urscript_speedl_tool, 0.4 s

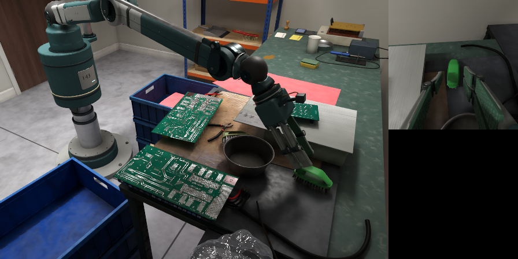R 336 559 643, 54 76 -37, -57 0 -82, 60. Camera 1412, 0 58 81, 100 0 0

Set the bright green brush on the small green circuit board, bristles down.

speedl(in_tool([-0.039, -0.002, 0.049, 0.00, 0.00, 0.00]), a=5)
rq_move(161)
